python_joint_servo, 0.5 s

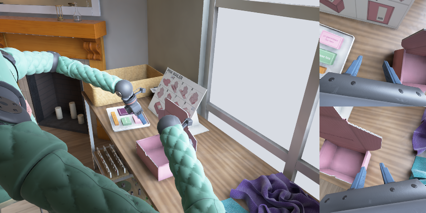R joints 54 50 -71 127 44 -74 46, 664 -121 149, 45 24 -86, 47 -88 0, 40. L joints 61 62 -81 126 47 -73 64, 670 268 120, 41 -2 -91, -7 -100 -1, 59. Torso joints 719. Base. Camera 157 -824 796, 44 78 -45, 87 -50 0
right.servo_j([0.939, 0.875, -1.237, 2.225, 0.774, -1.291, 0.808])
right.gripper.move(0.040)
left.servo_j([1.068, 1.076, -1.410, 2.190, 0.820, -1.278, 1.122])
left.gripper.move(0.059)
torso.move(0.719)
base.move(0.000, 0.000, 0.000)

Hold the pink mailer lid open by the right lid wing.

right.servo_j([1.031, 0.997, -1.254, 2.094, 1.287, -1.028, -0.063])
left.servo_j([1.094, 1.241, -1.402, 2.016, 1.103, -1.150, 0.711])
left.gripper.move(0.081)
